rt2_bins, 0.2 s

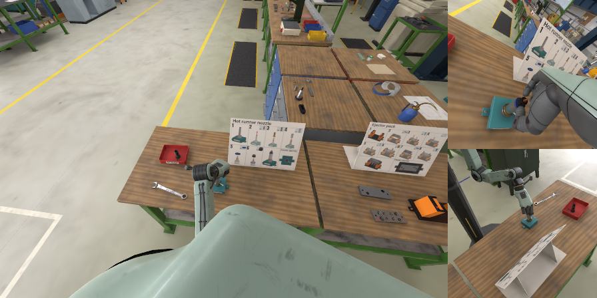R 302 -446 121, -1 1 -100, -6 -100 -1, 17, tips 22 31 129, 23 82 130, 8 53 87, -13 48 78. Base. Head -62 52. Camera 65 -67 926, 29 -54 -79, -88 -47 0

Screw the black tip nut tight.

0 128 127 128 128 128 178 221 128 128 128 128 128 128 128 128 128 128 128 129 128 128 128 128 128
